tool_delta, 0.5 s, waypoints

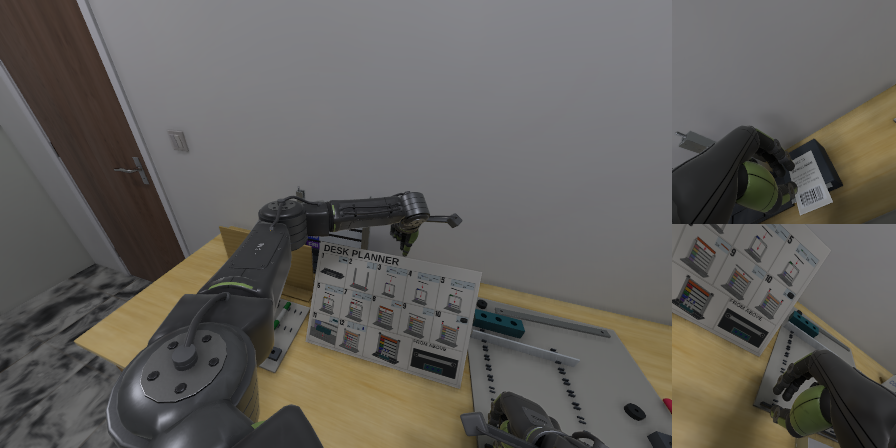R 296 553 166, 0 100 0, 46 0 89, 11, tips 15 34 125, 24 60 125, 6 60 125, -10 40 66, -21 39 60. L 217 460 590, -1 100 0, -24 0 -97, 11, tips 15 -33 125, 23 -60 125, 6 -60 125, -10 -40 66, -22 -39 59. Base. Head 52 32. Camera 675, 0 53 85, 100 -1 0

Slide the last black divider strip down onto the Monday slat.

R497500501500501500500t500500500m500500500r500500500l500500500 L504501500500499500499t500499499i500500500m500501500r500500499l500500500 B567395565
